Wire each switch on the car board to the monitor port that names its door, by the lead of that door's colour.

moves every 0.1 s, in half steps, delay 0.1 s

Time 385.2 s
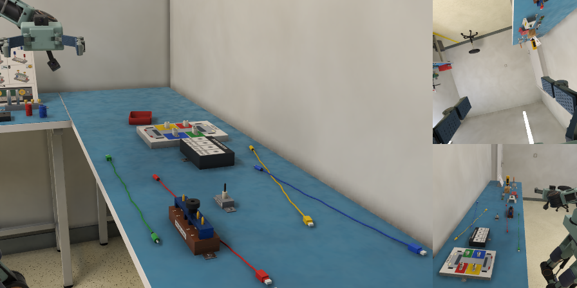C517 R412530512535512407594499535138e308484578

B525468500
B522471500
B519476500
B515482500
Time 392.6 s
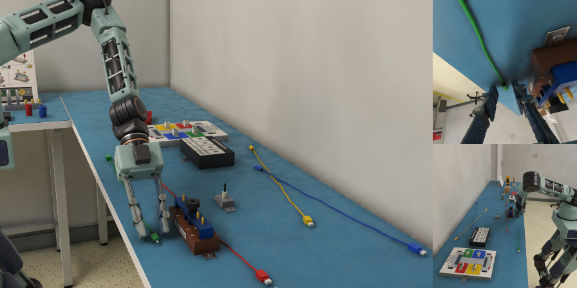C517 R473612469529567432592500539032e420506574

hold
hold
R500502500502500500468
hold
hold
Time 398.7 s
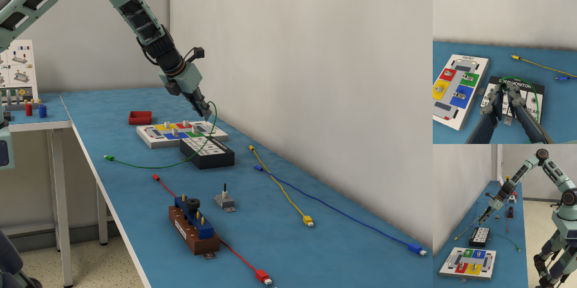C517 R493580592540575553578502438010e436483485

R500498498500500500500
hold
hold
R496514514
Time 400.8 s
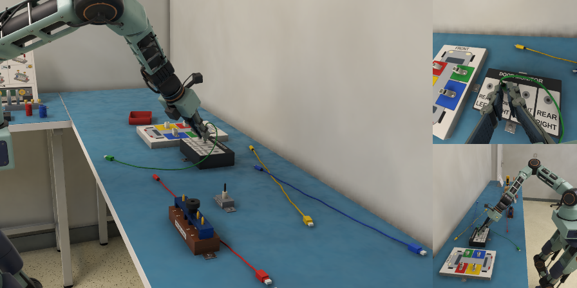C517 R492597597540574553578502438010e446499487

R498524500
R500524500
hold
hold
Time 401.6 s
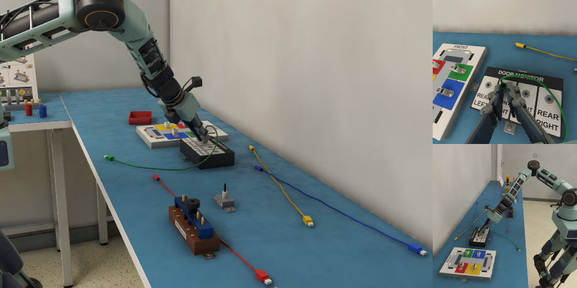C517 R492599597541574553578502438010e447502486

hold
R498498500500500500517
hold
hold
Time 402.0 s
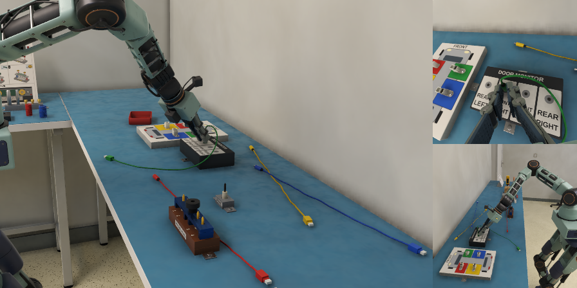C517 R492599597541574553578502438011e447502486

hold
hold
hold
R498494496
R492482487
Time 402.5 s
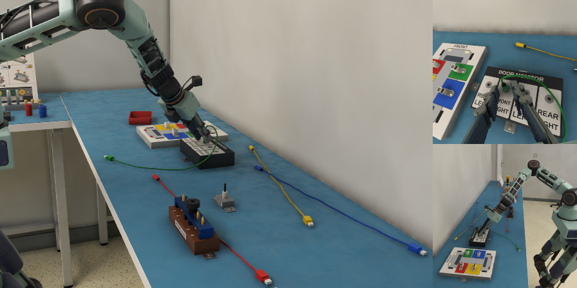C517 R492599597541574553578502438028e447501486

R483464476
R476446467e463446471
R472434464
R474430467
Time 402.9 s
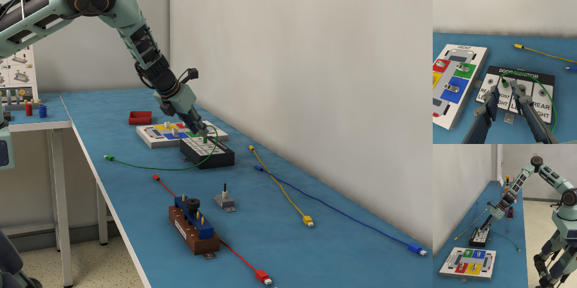C517 R488589591541574553578502437028e439489481

R483446478
R493474491
hold
hold
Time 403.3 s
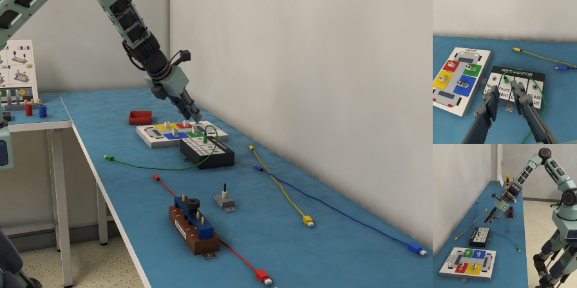C517 R485580587541574553578502438028e432480480

hold
B501499500
B503495500
B506489500
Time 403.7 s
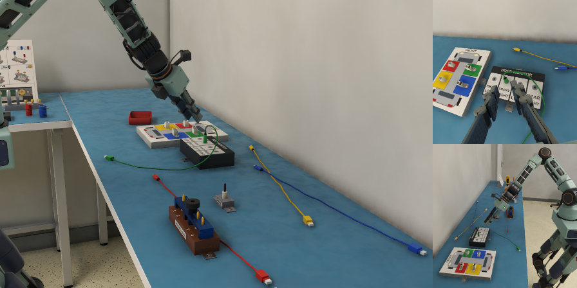C517 R485580587541574553578502438028e432480480

B510482500
B514477500
B516473500
B518469500
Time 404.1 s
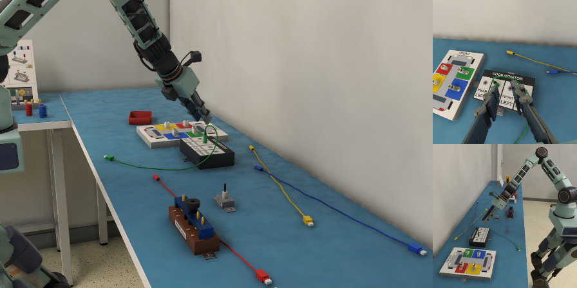C517 R495580581541574553578502438028e442480475

B519467500
B520465499
B520465499
B520466500
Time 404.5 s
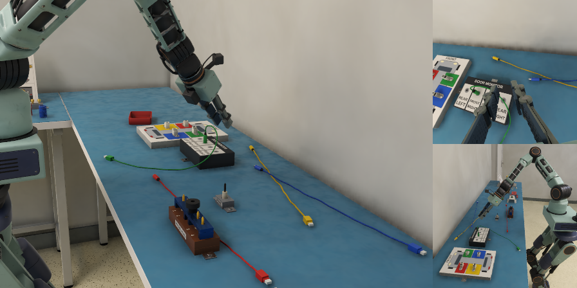C517 R508580573541574553578502438028e453480468

B519468500
B518471500
B515475500
B512479500
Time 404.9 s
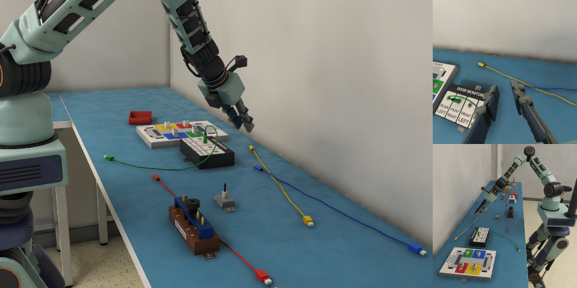C517 R524580564540574553578502438028e470480458

B509484500
B506490500
hold
hold
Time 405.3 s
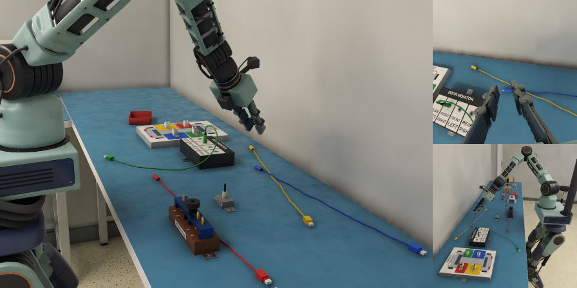C517 R529580561540574553578502438028e475480455

hold
hold
hold
R473494503507506509505
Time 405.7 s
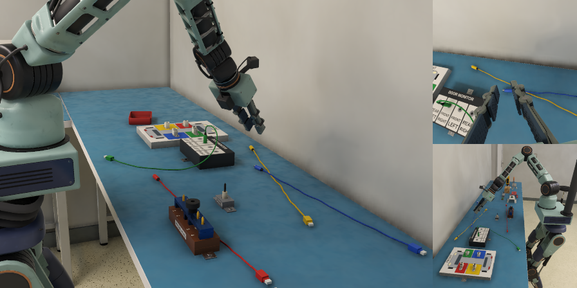C517 R528580561541574553578502438028e475480455

R445488507516514520500
R422486509524524533500e493516457
R410488509529530544500e496528447
R408492511530532552500e498530451
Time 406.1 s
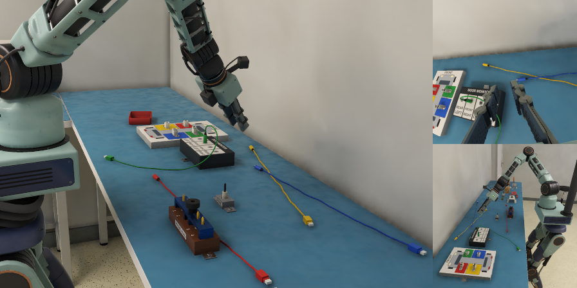C517 R515578563534574558566525430028e474481450

R408498513528532556500e501530462
R412502514523530557500e504530470
R414502512519528559500e505528474
R416504510515528560500e508530481
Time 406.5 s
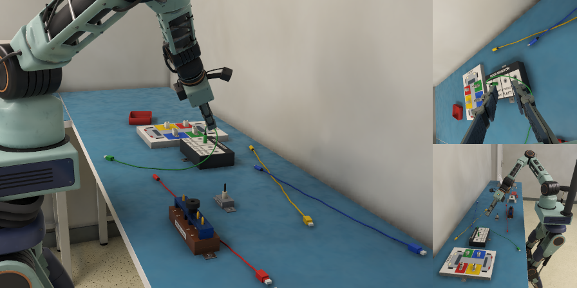C517 R493578565516573567524563426033e474489440

R420508511513526560500e512534483
R424512511509526561500e518540488
R426512511505524561500e521548490
R428514511501522563500e525554491
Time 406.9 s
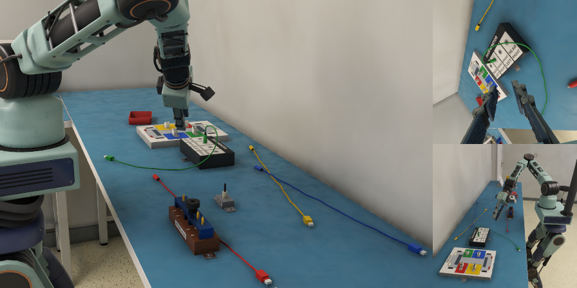C517 R476580568497571571478568430033e477497437

R430516510497520562500e529560497
R432520512493518562500
R432524512489518561500
R434528510485516561500
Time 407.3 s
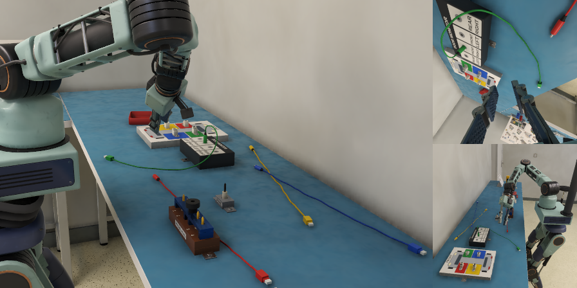C517 R462584570477568570443549434033e482506437

R438532511483514560500
R446536512482512552500
R453540508481506540500
R465540506487502527500
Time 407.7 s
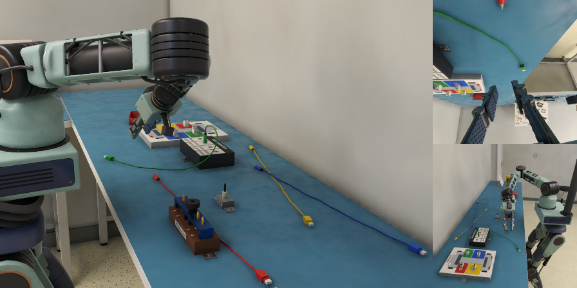C517 R449591572456563564423511437033e489520443

R477534503492500515500
R490520501
R496506500500500502500
R500500500
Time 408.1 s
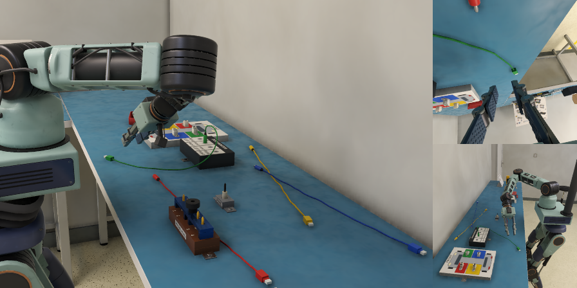C517 R445597573450561561423500437033e492527447

hold
hold
hold
R483504508500496500500
R466510518500490500500
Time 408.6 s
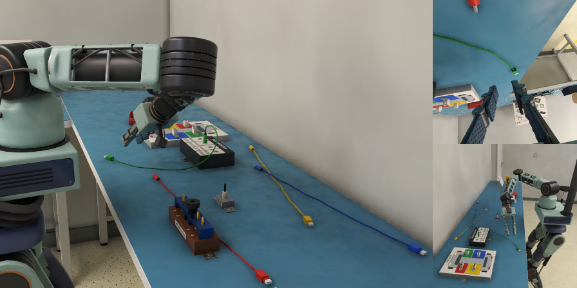C517 R445597573450561561423500437033e492527447

R452522527500480498500
R446532530500474498500e525530578
R446544528500478500500e523528575
R455550523500488500500e514526566
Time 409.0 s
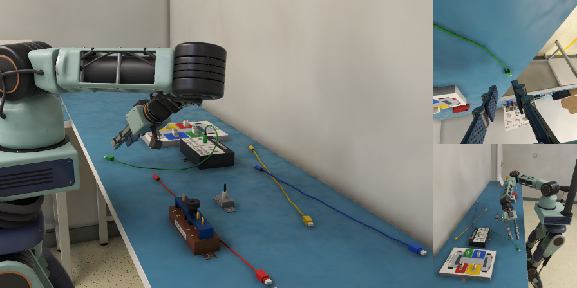C517 R435602578442561554432500427033e497531459

R470544515e509518541
R483532508
R493516505
R498510504
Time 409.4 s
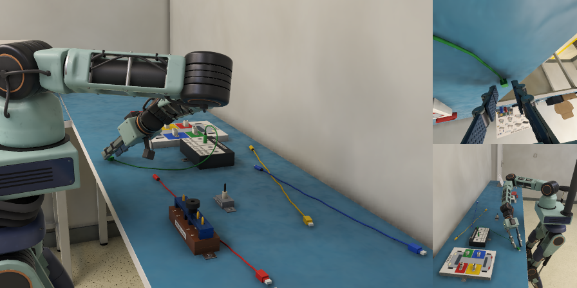C517 R428611582439561550436500423033e499537470

hold
R500502500
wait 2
R500502500498498500490
R500502500498498500490
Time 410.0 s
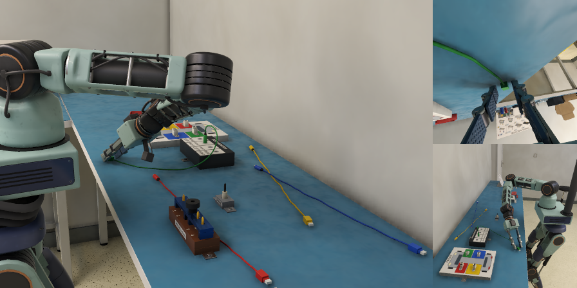C517 R428612582439561551436500423033e499537470

R500502500500500500468
hold
hold
hold
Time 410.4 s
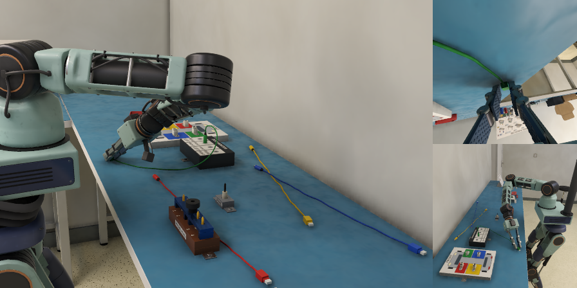C517 R428612582439561550436500423015e499537470

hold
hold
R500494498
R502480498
